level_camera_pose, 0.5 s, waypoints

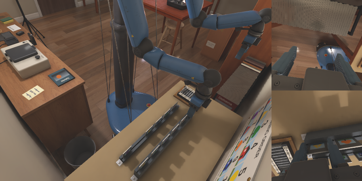R 321 646 475, 0 100 1, -70 0 -72, 49. L 671 534 834, 0 100 0, -70 0 -72, 94. Base. Camera 739, 4 73 68, 100 -5 0
R580662369500600501430500428049 L668634458500600500430500428094 B500500500

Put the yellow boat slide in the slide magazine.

R580652370501600500431501428045
